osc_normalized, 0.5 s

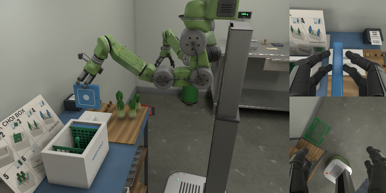R 361 -486 187, 10 -11 -99, -77 -64 -1, 126, tips 18 -74 147, 18 74 147, -18 74 147, -18 -74 147. L 612 269 313, 56 7 -82, 12 -99 1, 33, tips 18 24 147, 18 -24 147, -18 -18 147, -18 19 147. Base. Camera -26 1199 759, 28 -86 -44, -95 -31 -1

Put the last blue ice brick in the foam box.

[0.000, 0.002, 0.001, 0.000, 0.000, 0.000, -1.00, 0.000, 0.000, 0.000, 0.000, 0.000, 0.000, 0.000, 0.000, 0.000, 0.000, 0.000, 0.000, -0.195, 0.722, 0.101, 0.000, 0.000, 0.000, 0.48, 0.000, 0.000, 0.000, 0.000, 0.000, 0.000, 0.000, 0.000, 0.000, 0.000, 0.000, 0.000, 0.000, 0.000, 0.000]
